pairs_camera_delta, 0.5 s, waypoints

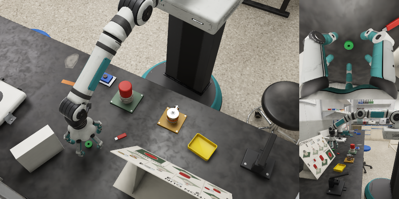R -257 166 1200, 1 54 84, 42 76 -49, 98, tips 0 -57 147, 55 -18 146, 34 46 146, -33 46 147, -54 -18 147. Base. Camera 1153, -1 -54 -84

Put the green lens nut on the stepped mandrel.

position x=+0 y=+6 z=+7 grip=-40 thumb thumb_x=+0 thumb_y=+21 thumb_z=+0 index index_x=-20 index_y=+7 index_z=+0 middle middle_x=-13 middle_y=-18 middle_z=+0 ring ring_x=+12 ring_y=-18 ring_z=+0 little little_x=+20 little_y=+7 little_z=+0 | base forward=+0 left=+0 turn_left=+0.0
